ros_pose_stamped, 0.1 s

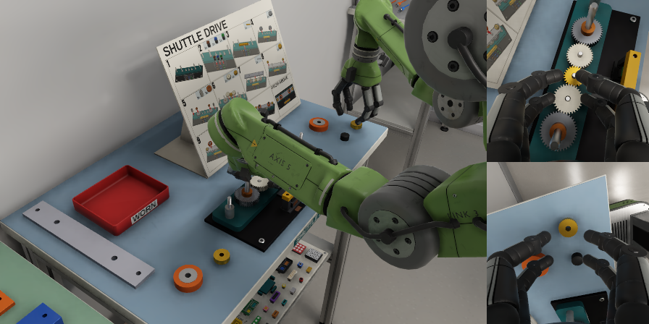R 384 -374 932, 0 0 -100, -97 26 0, 40, tips 18 -28 146, 18 28 147, -18 28 147, -18 -28 147. L 436 -22 935, 16 -58 -80, -97 -26 -1, 14, tips 18 16 144, 18 -14 143, -18 -24 146, -18 25 146. Base. Camera 37 637 1530, 45 -67 -59, -82 -57 2
right_pose: {position: {x: 0.3836, y: -0.3743, z: 0.9320}, orientation: {x: -0.609, y: 0.793, z: 0.001, w: 0.002}}
right_gripper: {position: 0.0401}
right_thumb: {thumb_x: 0.0185, thumb_y: -0.0281, thumb_z: 0.1462}
right_index: {index_x: 0.0184, index_y: 0.0280, index_z: 0.1467}
right_middle: {middle_x: -0.0184, middle_y: 0.0280, middle_z: 0.1466}
right_ring: {ring_x: -0.0184, ring_y: -0.0284, ring_z: 0.1466}
left_pose: {position: {x: 0.4363, y: -0.0221, z: 0.9355}, orientation: {x: 0.750, y: -0.579, z: 0.256, w: 0.191}}
left_gripper: {position: 0.0139}
left_thumb: {thumb_x: 0.0185, thumb_y: 0.0162, thumb_z: 0.1436}
left_index: {index_x: 0.0184, index_y: -0.0137, index_z: 0.1432}
left_middle: {middle_x: -0.0184, middle_y: -0.0245, middle_z: 0.1462}
left_ring: {ring_x: -0.0184, ring_y: 0.0253, ring_z: 0.1462}
base: {forward: 0.0000, left: 0.0000, turn_left: 0.000}

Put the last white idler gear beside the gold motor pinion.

right_pose: {position: {x: 0.3838, y: -0.3743, z: 0.9319}, orientation: {x: -0.610, y: 0.793, z: 0.001, w: 0.002}}
right_gripper: {position: 0.0399}
right_thumb: {thumb_x: 0.0185, thumb_y: -0.0280, thumb_z: 0.1462}
right_index: {index_x: 0.0184, index_y: 0.0278, index_z: 0.1468}
right_middle: {middle_x: -0.0184, middle_y: 0.0281, middle_z: 0.1465}
right_ring: {ring_x: -0.0184, ring_y: -0.0277, ring_z: 0.1465}
left_pose: {position: {x: 0.4371, y: -0.0217, z: 0.9310}, orientation: {x: 0.751, y: -0.578, z: 0.257, w: 0.191}}
left_gripper: {position: 0.0137}
left_thumb: {thumb_x: 0.0185, thumb_y: 0.0161, thumb_z: 0.1435}
left_index: {index_x: 0.0184, index_y: -0.0136, index_z: 0.1432}
left_middle: {middle_x: -0.0184, middle_y: -0.0124, middle_z: 0.1422}
left_ring: {ring_x: -0.0184, ring_y: 0.0132, ring_z: 0.1421}
base: {forward: 0.0001, left: 0.0000, turn_left: 0.000}
